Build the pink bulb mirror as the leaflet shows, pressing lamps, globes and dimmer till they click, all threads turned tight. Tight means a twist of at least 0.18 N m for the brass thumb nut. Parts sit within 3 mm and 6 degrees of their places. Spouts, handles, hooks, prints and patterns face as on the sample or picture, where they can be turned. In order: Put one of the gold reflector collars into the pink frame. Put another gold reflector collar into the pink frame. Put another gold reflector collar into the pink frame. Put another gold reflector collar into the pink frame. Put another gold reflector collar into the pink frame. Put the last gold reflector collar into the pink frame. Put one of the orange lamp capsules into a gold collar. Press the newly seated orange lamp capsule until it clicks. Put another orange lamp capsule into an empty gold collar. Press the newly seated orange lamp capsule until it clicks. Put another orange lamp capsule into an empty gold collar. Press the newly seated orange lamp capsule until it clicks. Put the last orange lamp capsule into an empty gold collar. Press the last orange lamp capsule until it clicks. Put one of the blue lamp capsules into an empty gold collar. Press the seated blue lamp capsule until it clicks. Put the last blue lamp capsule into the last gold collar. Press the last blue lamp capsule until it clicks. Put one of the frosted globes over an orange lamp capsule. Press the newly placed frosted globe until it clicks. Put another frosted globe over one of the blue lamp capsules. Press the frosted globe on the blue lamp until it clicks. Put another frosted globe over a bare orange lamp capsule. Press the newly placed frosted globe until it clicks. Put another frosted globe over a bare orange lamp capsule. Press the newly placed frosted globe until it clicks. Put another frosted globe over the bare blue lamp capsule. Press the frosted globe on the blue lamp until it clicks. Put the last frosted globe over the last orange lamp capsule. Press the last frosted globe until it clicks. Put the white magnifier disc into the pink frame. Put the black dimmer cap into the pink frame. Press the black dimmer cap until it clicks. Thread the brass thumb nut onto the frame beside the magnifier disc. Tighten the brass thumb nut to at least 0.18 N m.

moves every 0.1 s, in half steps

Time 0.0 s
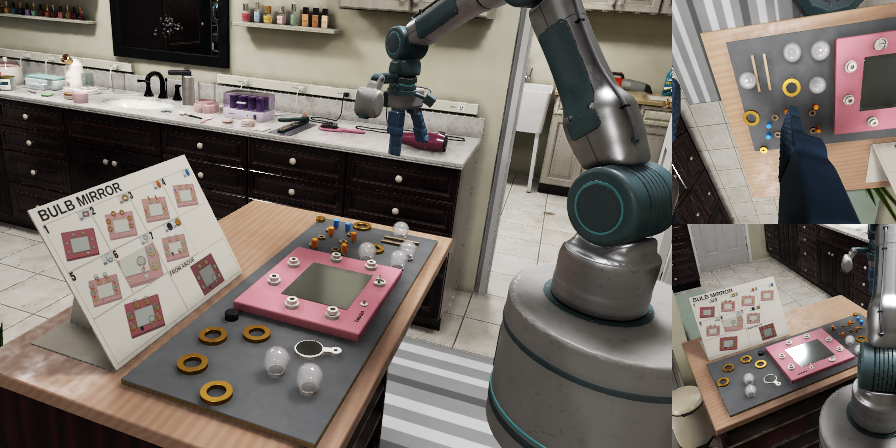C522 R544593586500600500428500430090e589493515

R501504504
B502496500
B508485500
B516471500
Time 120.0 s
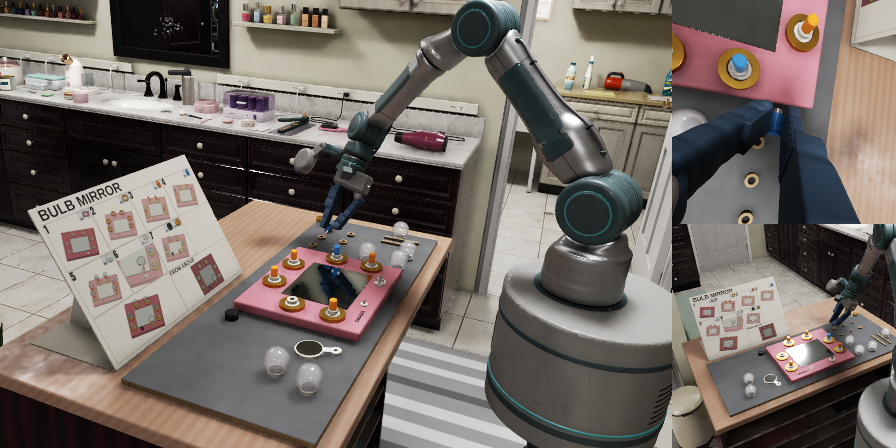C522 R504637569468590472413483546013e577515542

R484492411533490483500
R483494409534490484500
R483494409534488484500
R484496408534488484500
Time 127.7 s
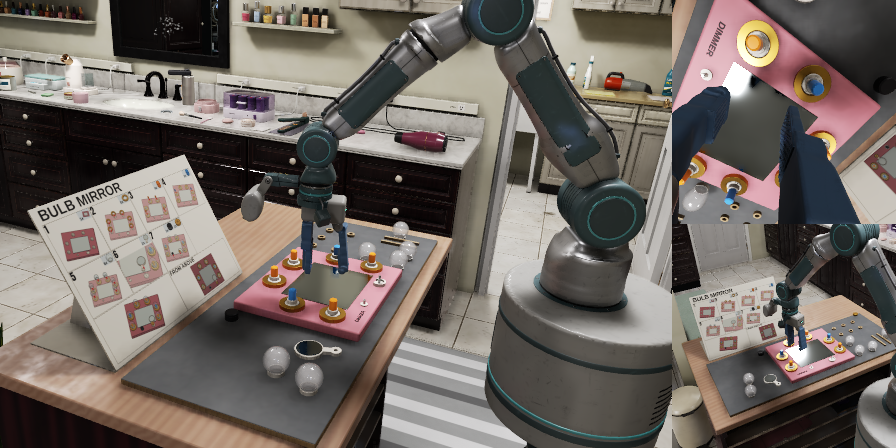C522 R498634506499600500400499507054e571507502

R569490580
R571494579502502499500
R571500579502502499500
R569504580502502499500
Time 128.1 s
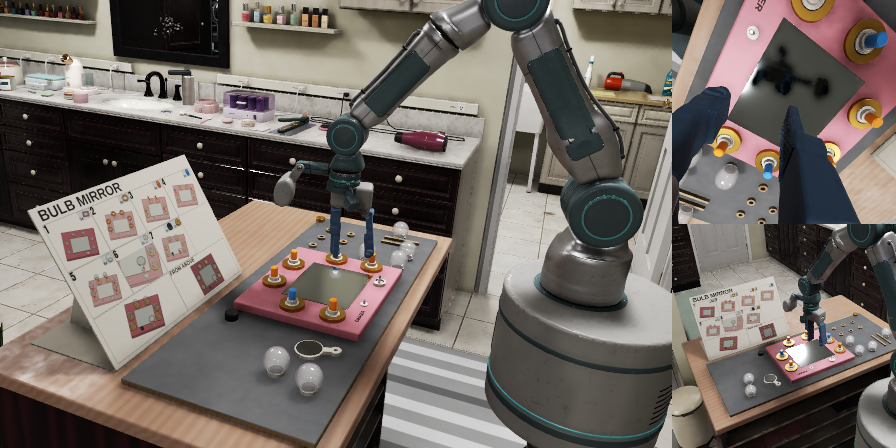C522 R514632524499600500400499508054e580502508

R570506582502502499500
R570508582502502499500
R570512582502502499500
R569516580502502499500
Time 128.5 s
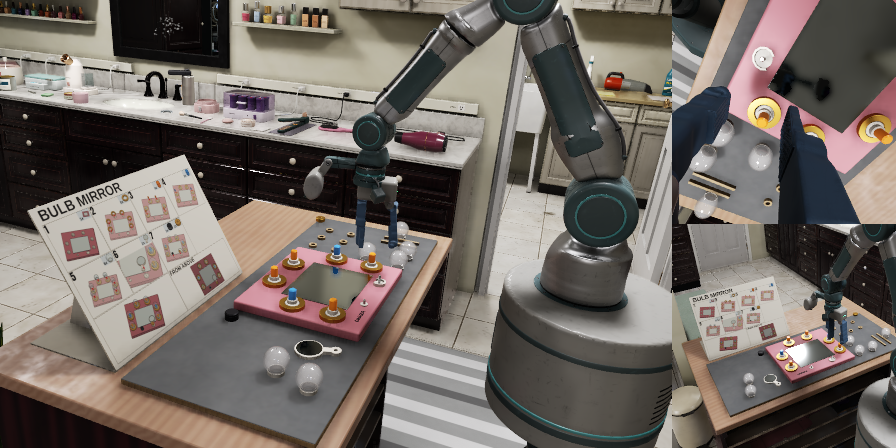C522 R528634541499600500400499510054e586500516

R569524578502502499500
R565528576
R553526562502502499500
R539522546
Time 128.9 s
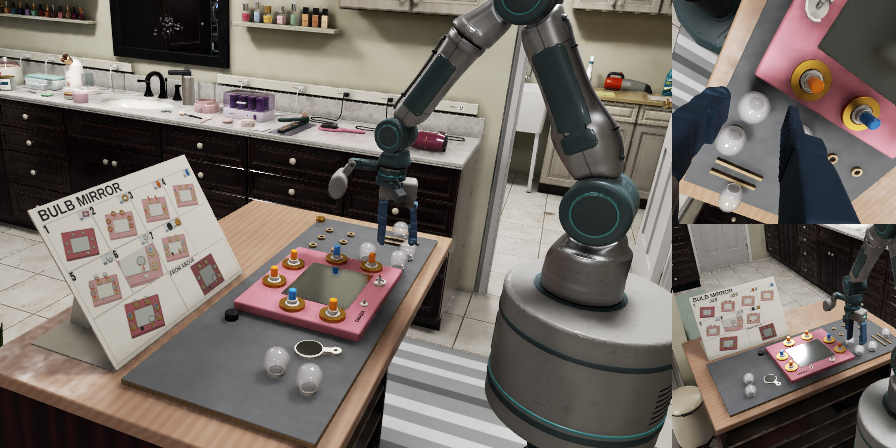C522 R541638556499600499401499511054e589500524

R522514523
hold
hold
hold
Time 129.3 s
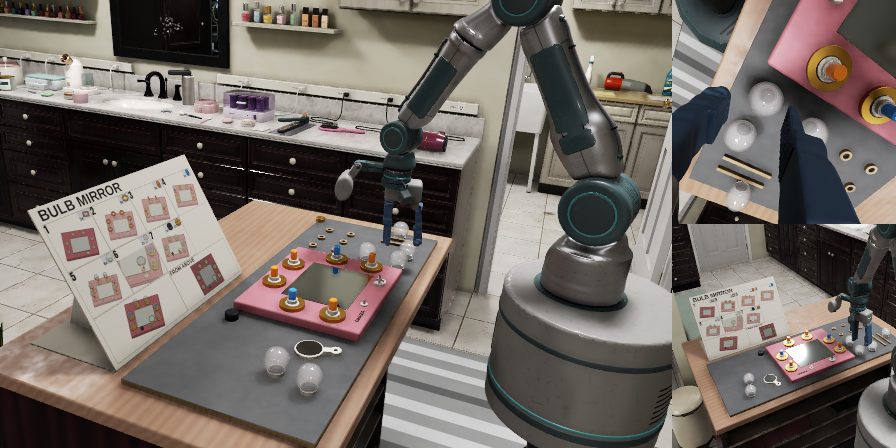C522 R543640559500600500401500511054e590501526

hold
hold
hold
R499502498
hold
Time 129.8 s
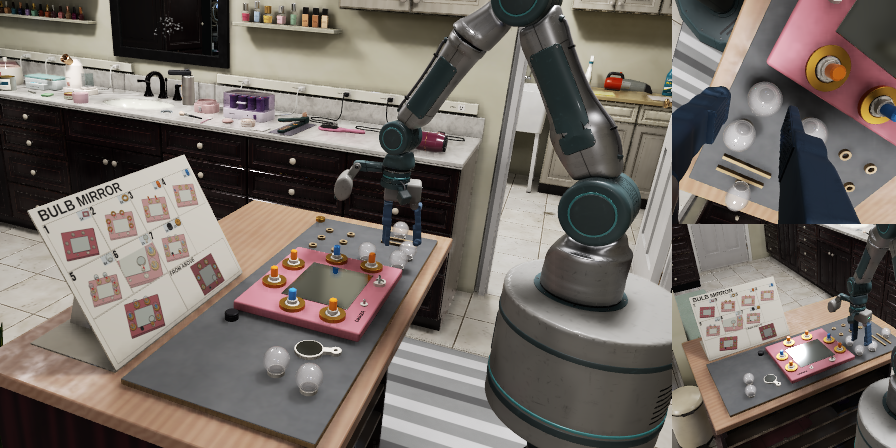C522 R543640559500600500401500511054e589501525

R502502499
hold
R503504500
R502518499
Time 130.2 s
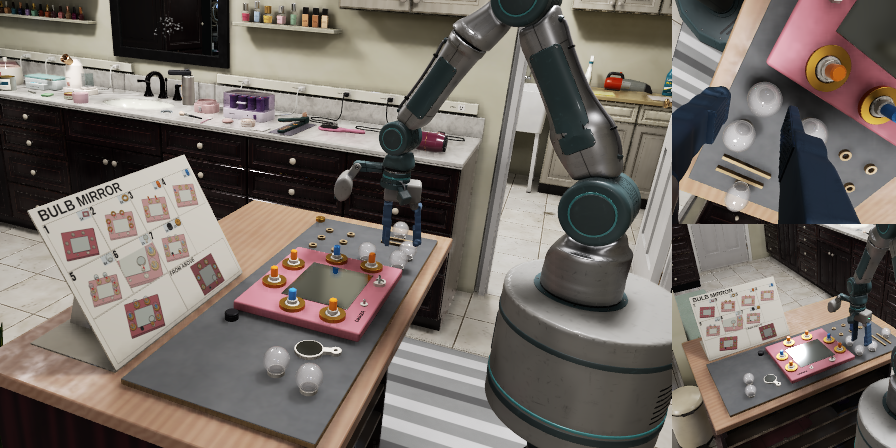C522 R543640559500600500401500511054e589501526

R503536497
R506550498
R506554498
R506540498
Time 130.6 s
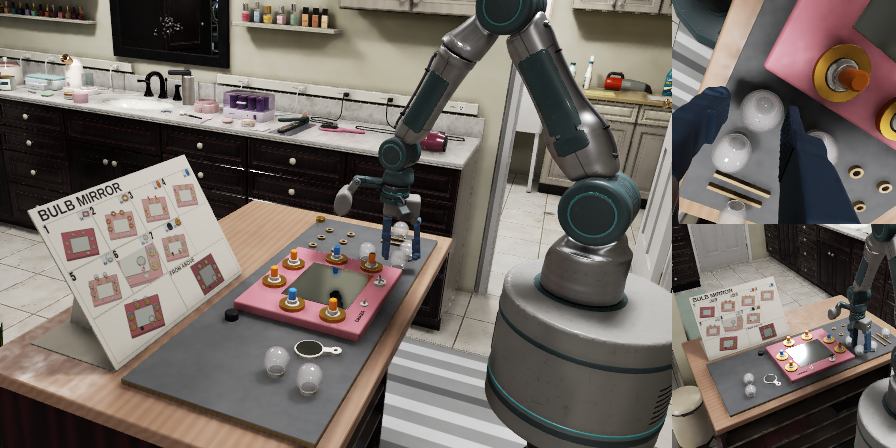C522 R544650558500600500401500511054e584505529

R504524499
hold
R504504499
hold
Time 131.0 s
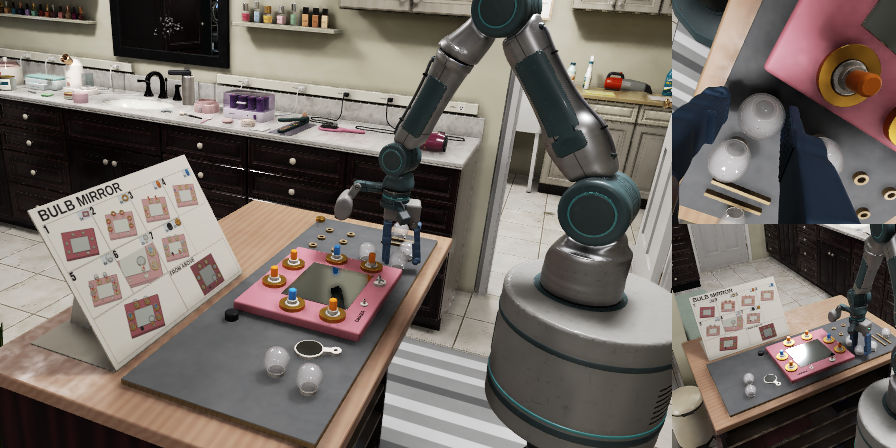C522 R544652558500600500401500511054e582506531

R503502500500500500484
hold
hold
hold
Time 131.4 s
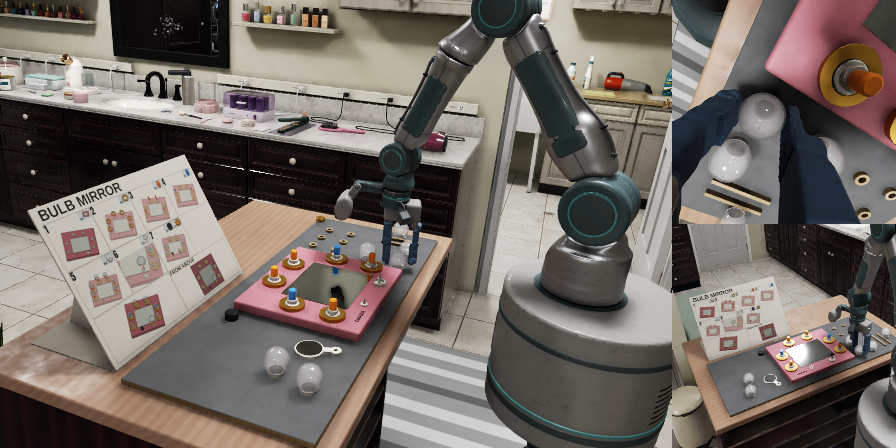C522 R544652559500600500401500511043e582506531

hold
R502502499500500500493
R502502499500500500504
hold
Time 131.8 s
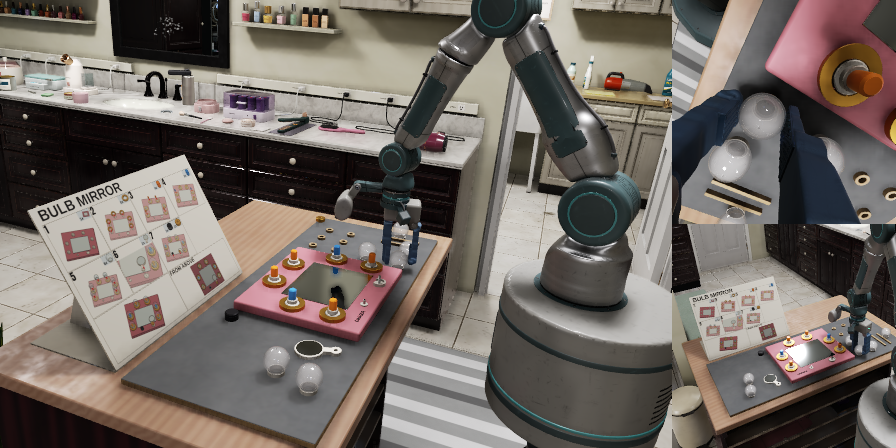C522 R544652559500600500401500511043e582506531

hold
hold
hold
R499478496
R495454494
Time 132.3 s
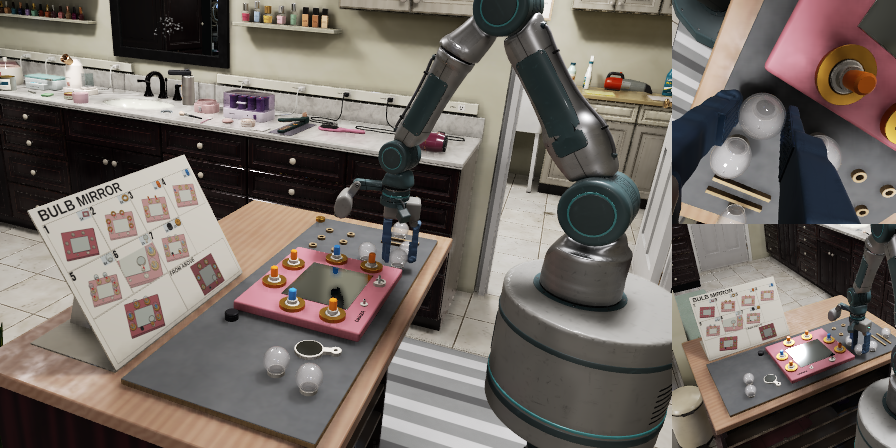C522 R544649558500600500401500511043e583506530

R481430484
R467424473
R446436459
R437462451
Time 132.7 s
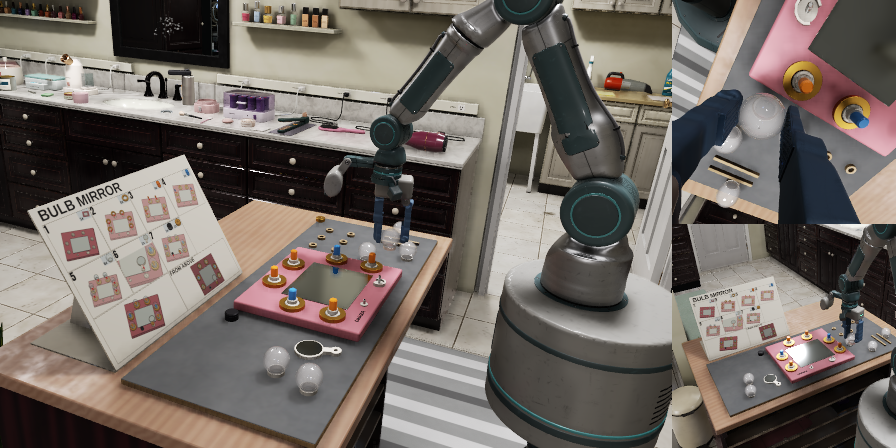C522 R535635552500600501401500511043e589500522

R438488456
R452504465
R475506480500500503500
hold
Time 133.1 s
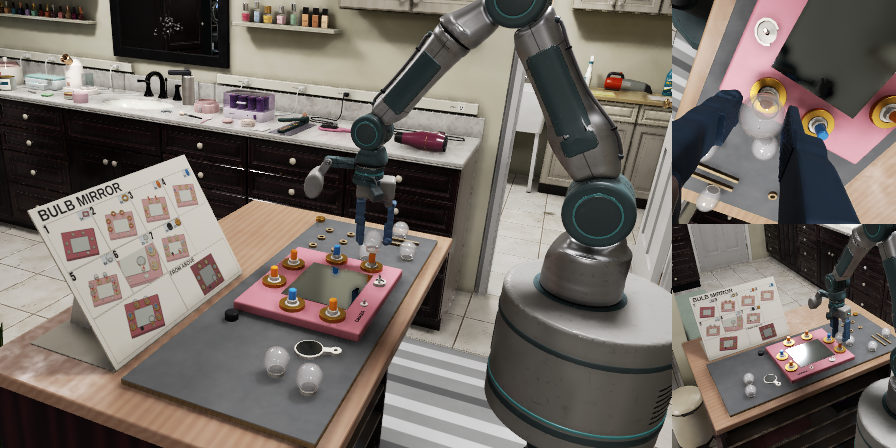C522 R526635546500600501401500511043e584501518

hold
hold
hold
hold
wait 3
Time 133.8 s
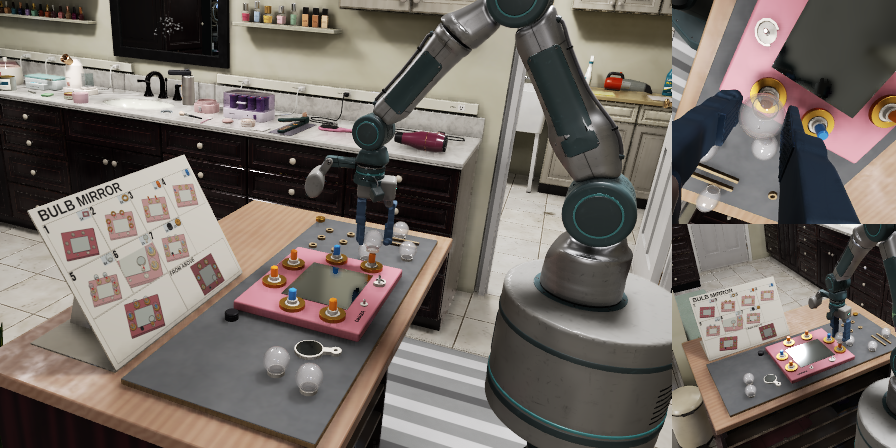C522 R527635546500600500401500511043e584501518

R504514499
R504528499
R503534500
R501528502
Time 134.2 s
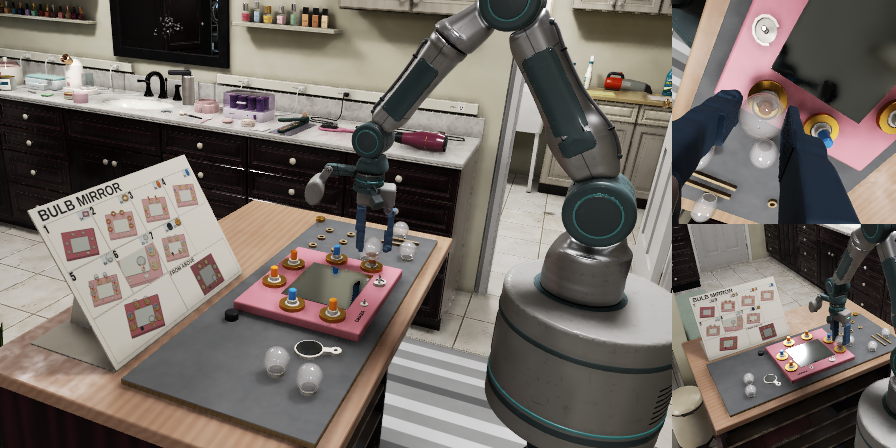C522 R527640546500600500401500511043e582503520

R503522500
R503516500
R503514500
R502516499
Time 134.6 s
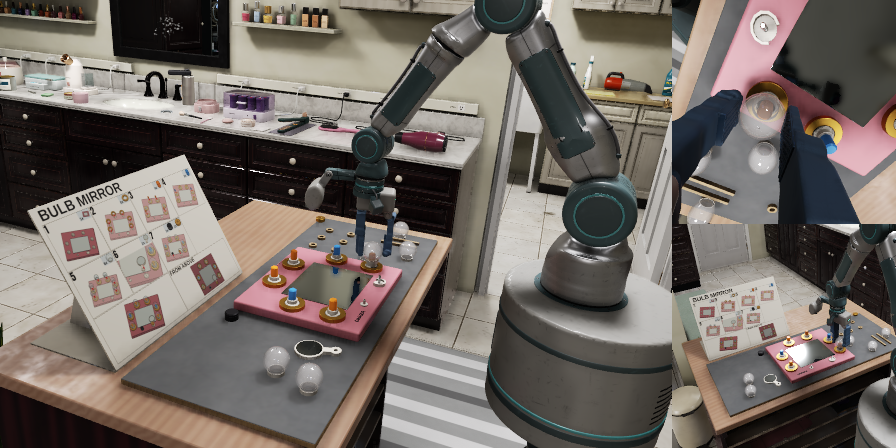C522 R527642546500600500401500511043e580504521

hold
hold
R502506496
R500498497
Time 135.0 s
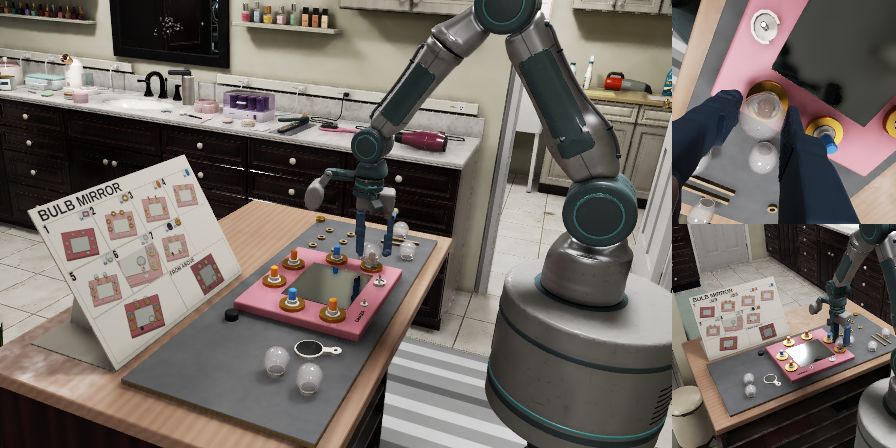C522 R527642546500600500401500511043e580505521

hold
R503500497
R503504497
R502508499
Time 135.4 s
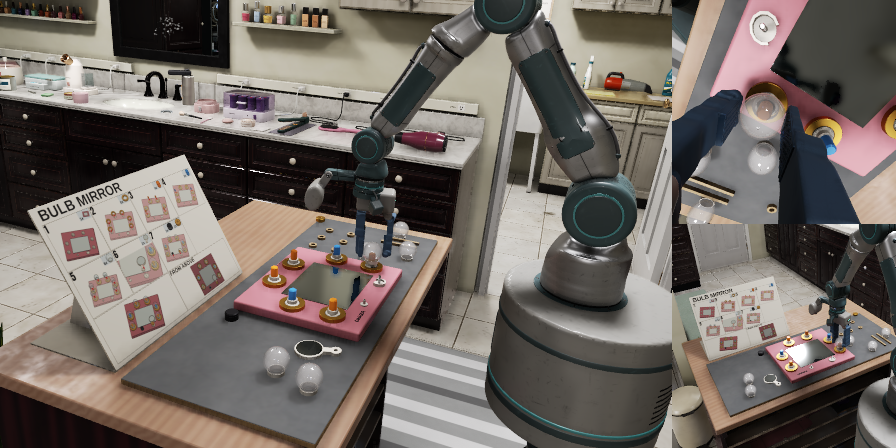C522 R527642546500600501401500511043e580504520

R502510499
R502510499
R503508500
hold
hold
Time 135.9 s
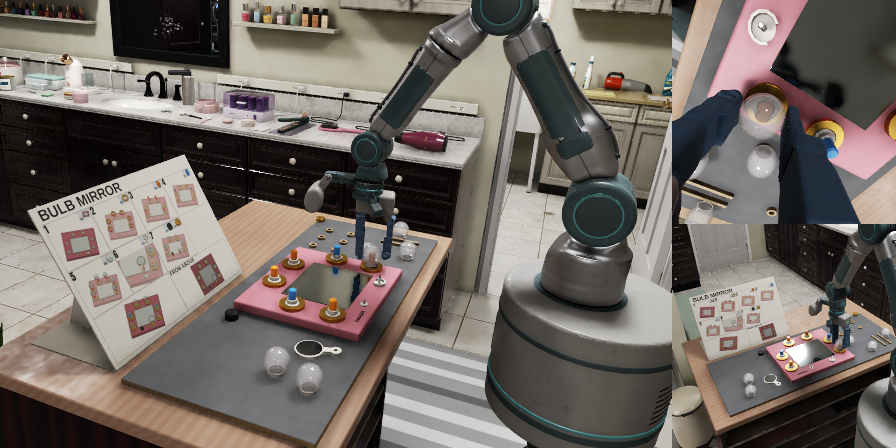C522 R527644546500600501401500511043e579505521

R502502499
hold
hold
hold
R503502500500500500511
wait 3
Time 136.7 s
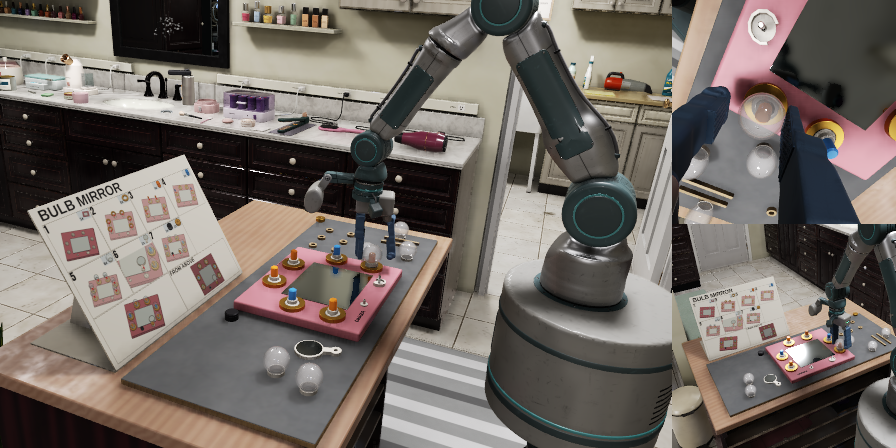C522 R527644546500600501401500511054e579505521

hold
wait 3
R500502500
R497498500498500501500
R497484500
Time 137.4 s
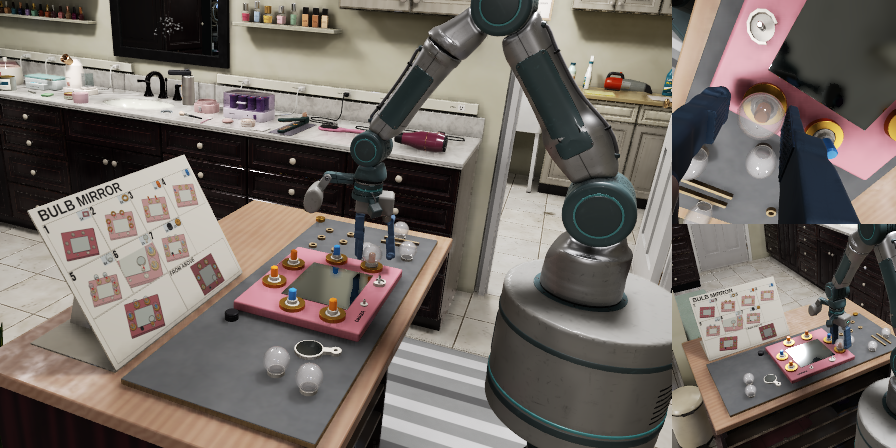C522 R527644546500600501401500511054e579505521

R500466500
R504456499
R509456498
R531474497
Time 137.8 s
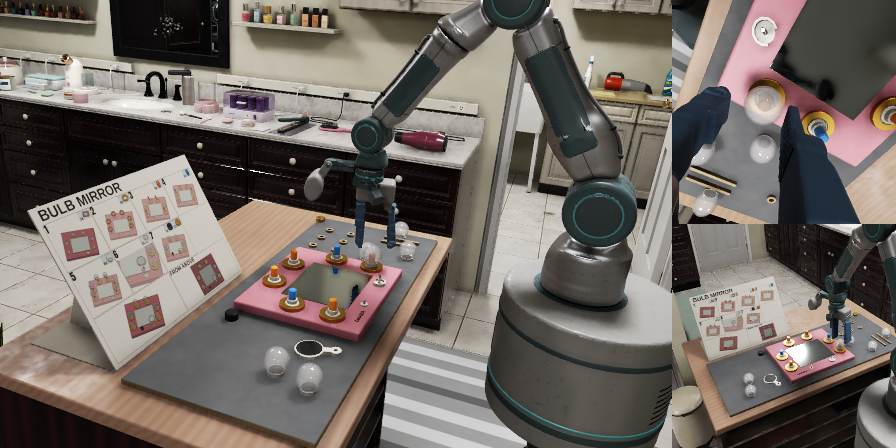C522 R526636546499600500401499511054e584502519

R553494494
R546512495
R520522499
R503532500
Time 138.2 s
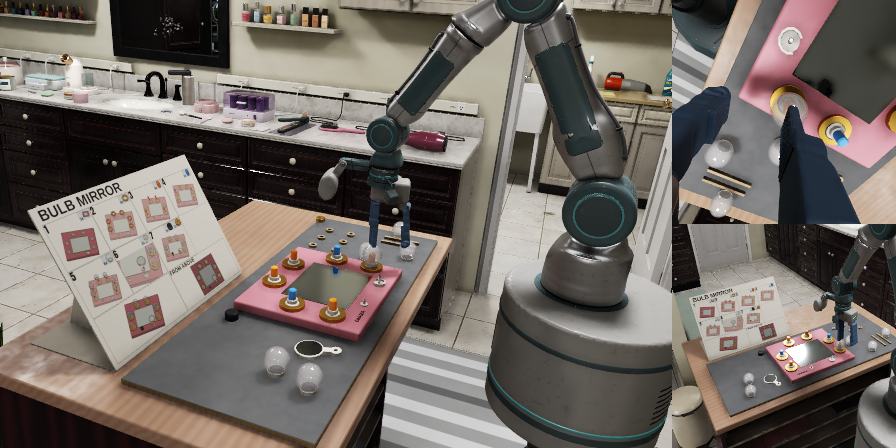C522 R534636545499600500401499511054e588499518

R500536500
R500538500
hold
hold
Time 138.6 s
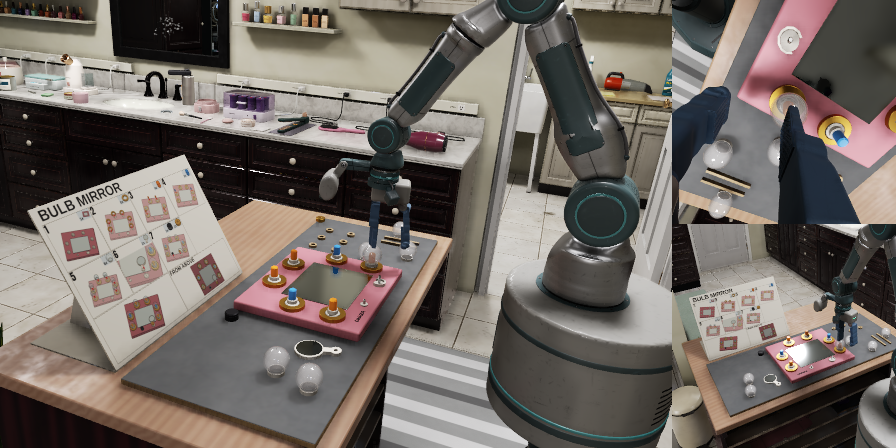C522 R534636545498600500401498511054e587500518

R500520500
R501502502
R505490506
R512482516
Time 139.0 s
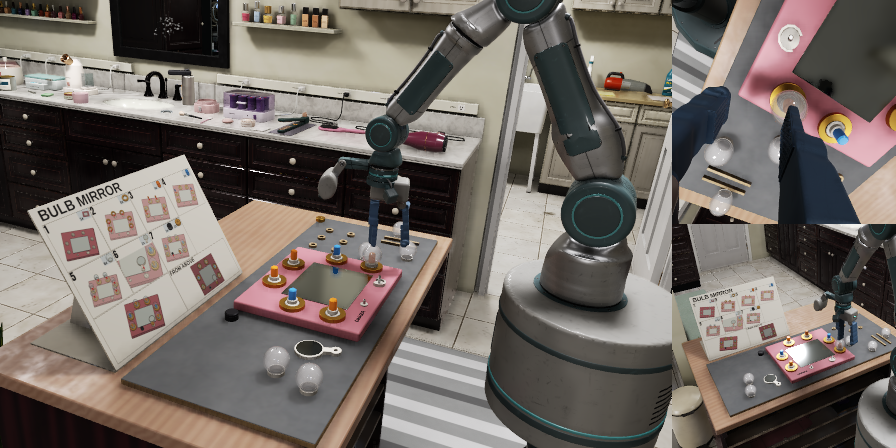C522 R534635546500600500401500511054e588499518

R524476534
R533478551
R543496569
R548516577
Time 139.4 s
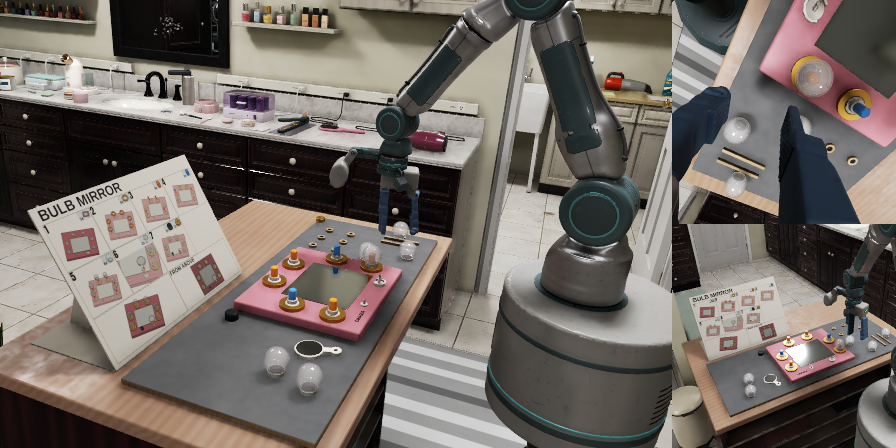C522 R541632558499600500401499511054e593498521

R551532580
R548538577
R539534561
R529528543
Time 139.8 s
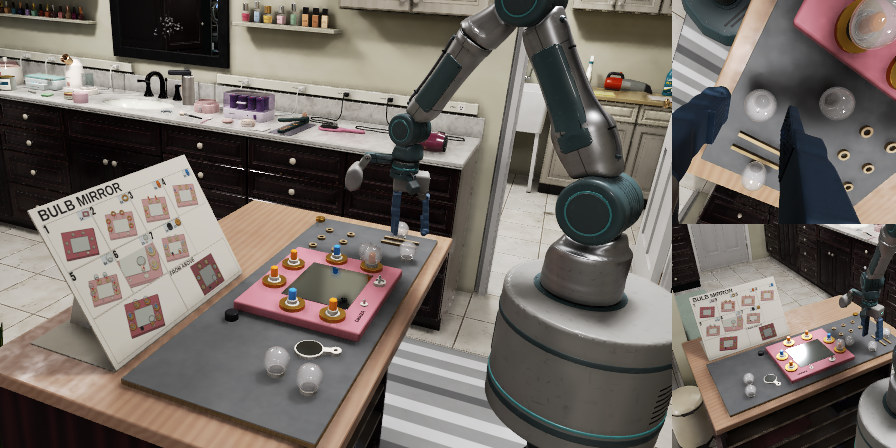C522 R550639572499600499401499511054e593501531

R515516521
R507508508
hold
hold
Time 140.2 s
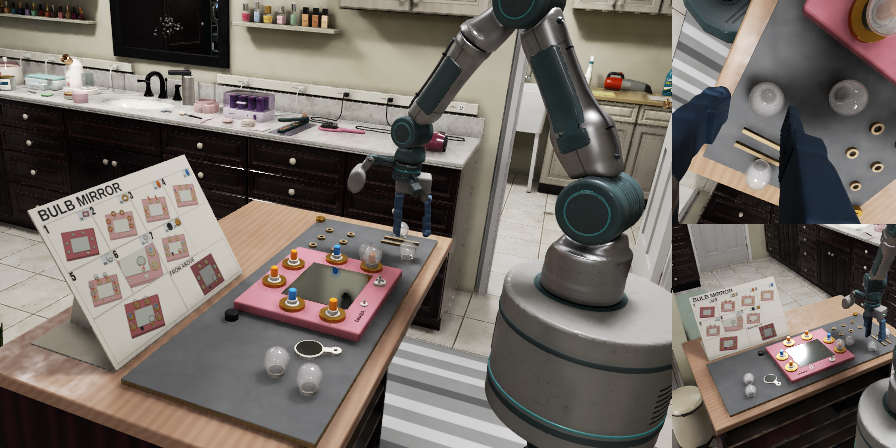C522 R551640574499600500401500511054e593502533

hold
hold
R499500496
hold
hold
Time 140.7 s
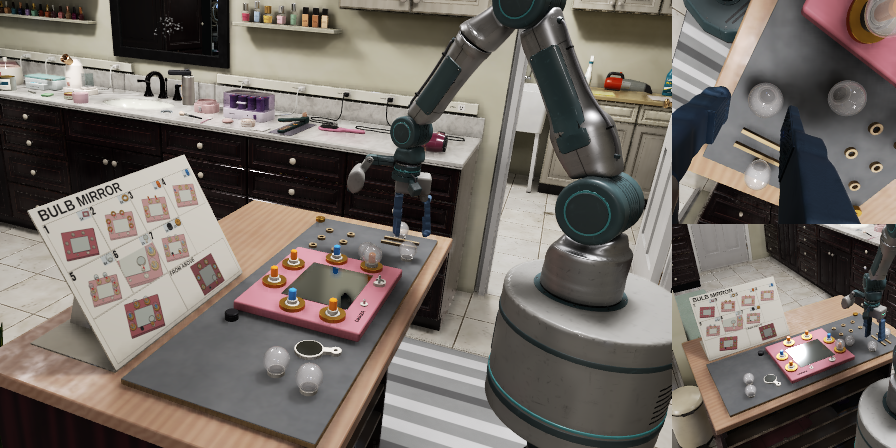C522 R550640574500600500401500511054e593502533

hold
R500520500
R500538500
R502554499
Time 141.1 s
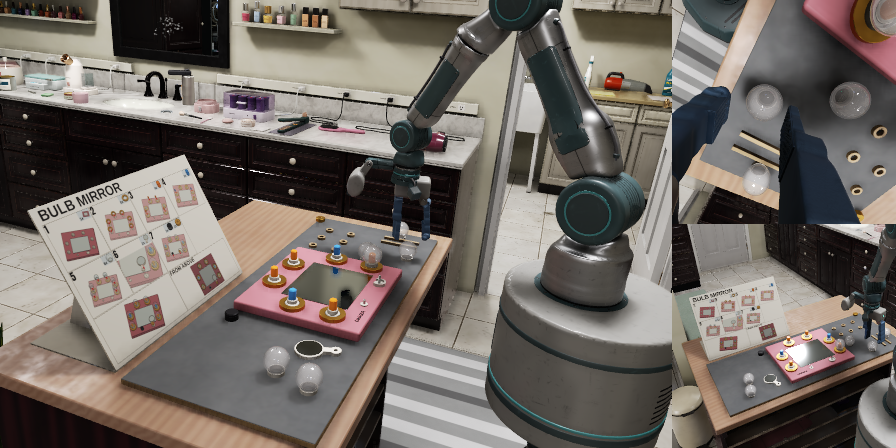C522 R550643574500600500401500511054e591504535

R504554499
R504542499
R504524499
hold
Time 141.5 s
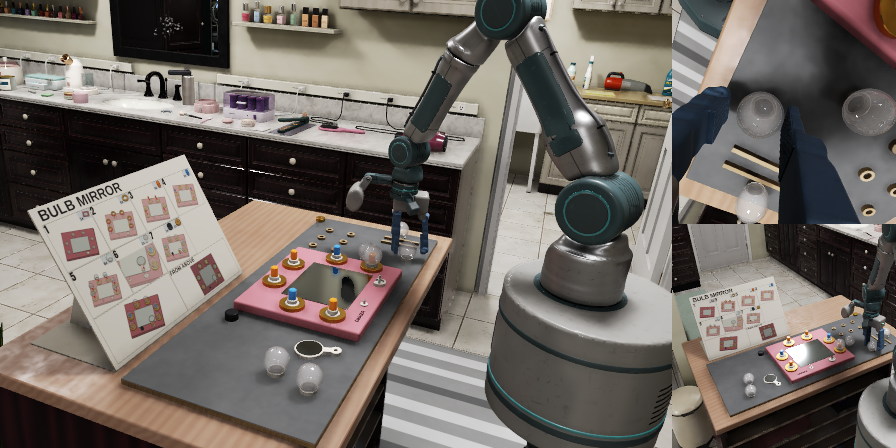C522 R551652574500600500401500511054e587508539

hold
hold
R502502499500500500484
hold
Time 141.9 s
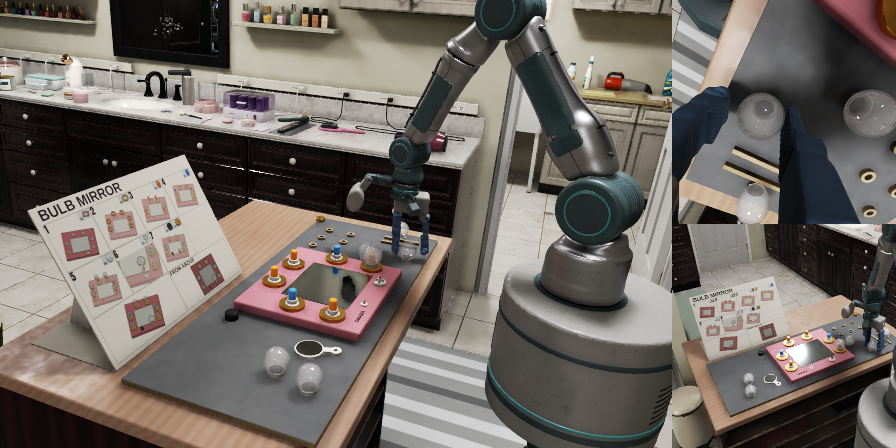C522 R551652574500600500401500511054e587508539

hold
hold
hold
hold
hold
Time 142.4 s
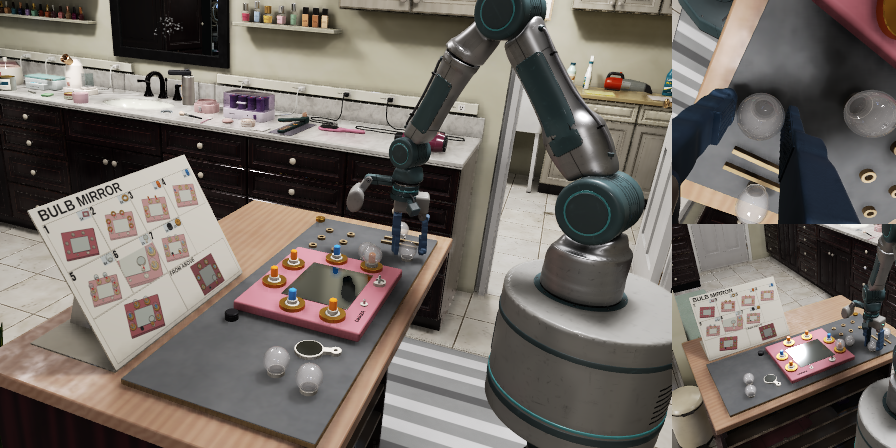C522 R551652574500600500401500511045e587508539

hold
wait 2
R502500499500500500490
hold
hold
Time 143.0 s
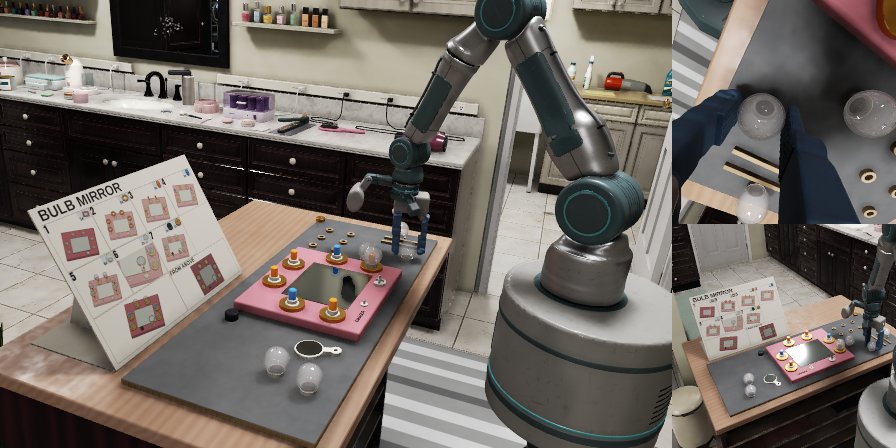C522 R551652574500600500401500511044e587508539

hold
hold
hold
R493482495500498500500
R482460489500496500500
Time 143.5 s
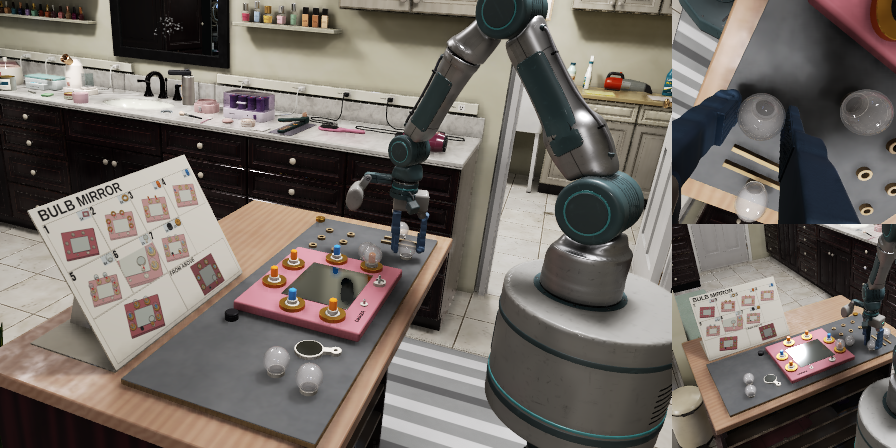C522 R550649573500600500401500510044e587507538

R463440479500492500500
R444434469500488500500
R422438461500482500500
R411452455500480500500
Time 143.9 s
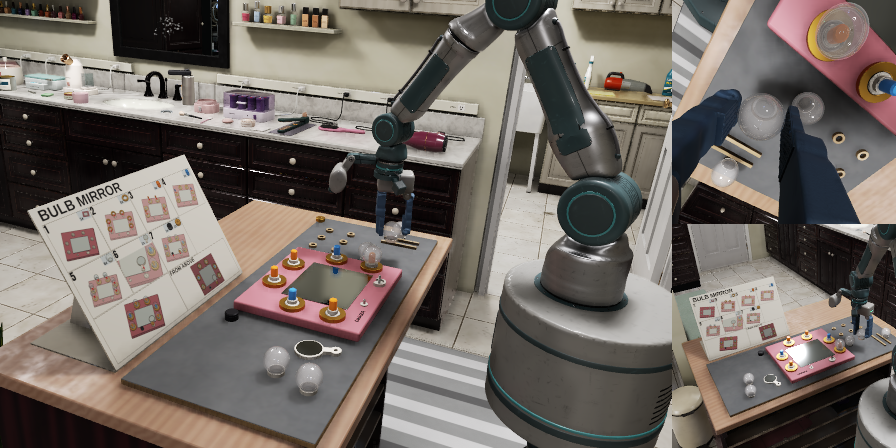C522 R537636567500600500400500500044e588503529

R405468450500478500500
R402478450498478501500
R402492450498478501500
R404504453500478503500
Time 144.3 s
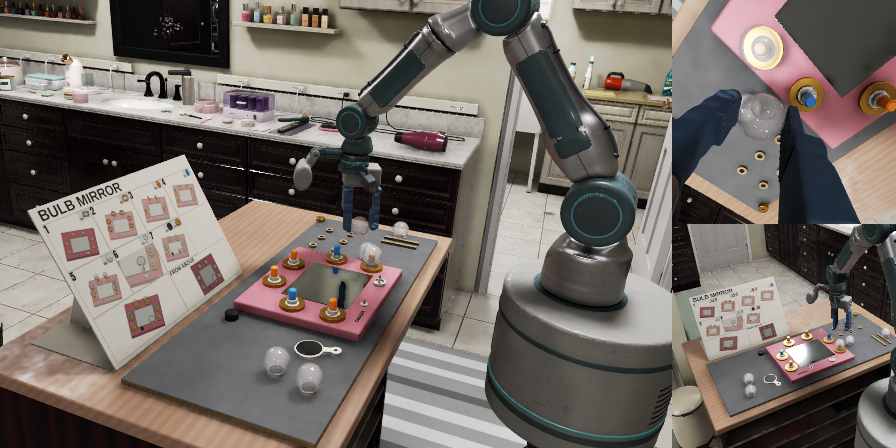C522 R516633557501600500401501485044e580505524

R424514460500482503500
R447516472500488503500
R474510485498494501500
R492504497
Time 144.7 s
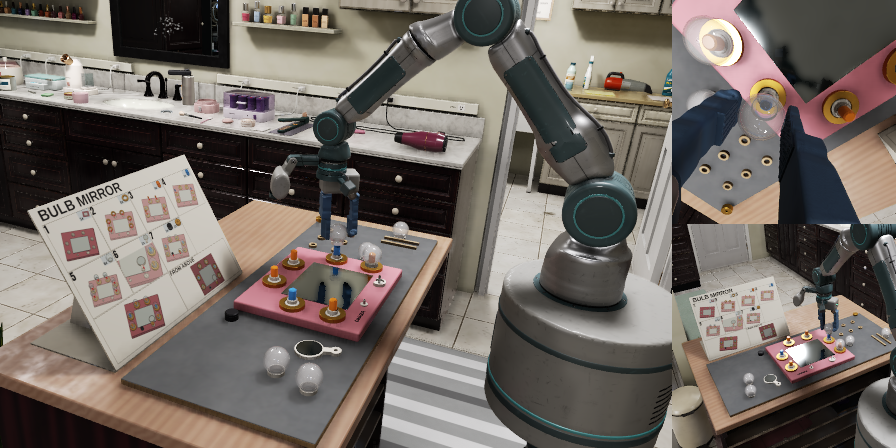C522 R506635552500600500403501477044e572510522

hold
hold
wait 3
R506500500
hold
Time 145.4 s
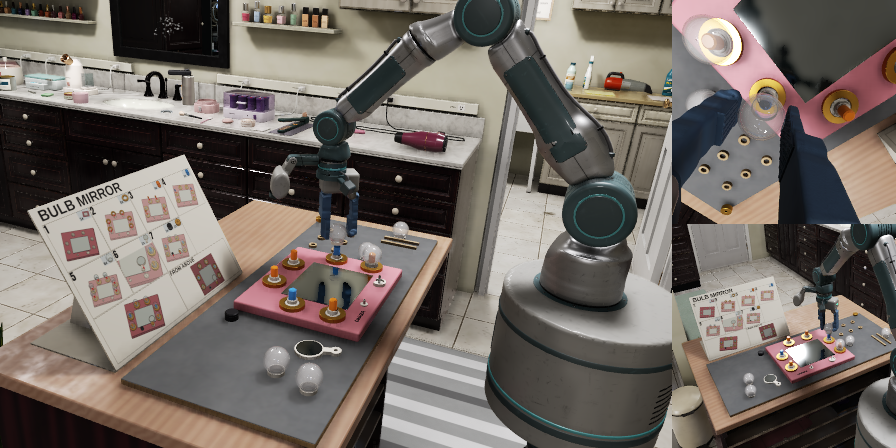C522 R506635552500600500403500477044e572510522

hold
R503502500
hold
R503508500
